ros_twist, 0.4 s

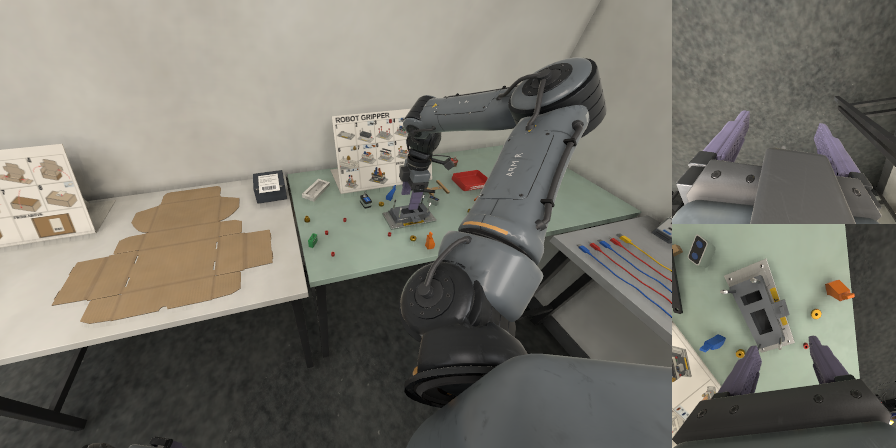R -4 -764 927, -1 -1 -100, -21 98 0, 67. L 487 -49 775, 0 0 -100, 0 -100 0, 94. Base. Head -84 44. Camera 169 -82 1447, 8 -72 -69, -99 -10 0

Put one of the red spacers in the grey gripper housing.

right_twist: {linear: {x: 0.110, y: 0.117, z: -0.047}, angular: {x: -0.01, y: 0.00, z: -0.26}}
right_gripper: {position: 0.067}
left_twist: {linear: {x: 0.000, y: 0.000, z: 0.000}, angular: {x: 0.00, y: 0.00, z: 0.00}}
left_gripper: {position: 0.094}
cmd_vel: {linear: {x: 0.000, y: 0.000}, angular: {z: 0.000}}
head: {pan: 0.00, tilt: 0.00}
